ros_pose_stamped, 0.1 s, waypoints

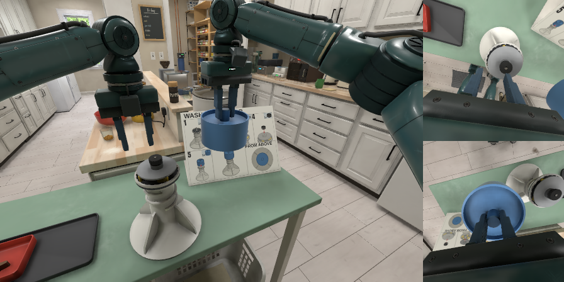R 531 -165 354, -1 1 -100, -17 99 1, 25. L 511 51 309, 0 1 -100, 20 -98 -1, 43. Base. Camera 118 -23 503, 86 -22 -47, -25 -97 0
right_pose: {position: {x: 0.5315, y: -0.1648, z: 0.3539}, orientation: {x: 0.085, y: -0.996, z: -0.003, w: 0.003}}
right_gripper: {position: 0.0249}
left_pose: {position: {x: 0.5112, y: 0.0510, z: 0.3087}, orientation: {x: -0.995, y: -0.102, z: -0.001, w: 0.003}}
left_gripper: {position: 0.0431}
base: {forward: 0.0000, left: 0.0000, turn_left: 0.000}

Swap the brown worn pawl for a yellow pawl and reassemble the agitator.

right_pose: {position: {x: 0.5284, y: -0.1083, z: 0.3548}, orientation: {x: 0.085, y: -0.996, z: -0.006, w: 0.002}}
right_gripper: {position: 0.0000}
left_pose: {position: {x: 0.4946, y: 0.0986, z: 0.3157}, orientation: {x: -0.992, y: -0.128, z: 0.003, w: 0.005}}
base: {forward: 0.0002, left: -0.0003, turn_left: 0.000}
